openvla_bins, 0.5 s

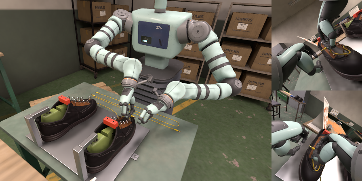R -23 103 591, 15 95 27, -50 31 -81, 0, tips 15 32 90, 16 45 91, 6 37 54. L 18 128 579, -56 81 18, 43 10 90, 5, tips 14 -26 90, 15 -52 91, 6 -37 58. Base. Camera 491, 6 -86 -50

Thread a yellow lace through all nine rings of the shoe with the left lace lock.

55 116 156 117 139 113 0 128 128 128 128 128 128 128 129 127 111 106 121 123 127 116 19 128 128 128 128 129 128 127 128 130 128 128 128
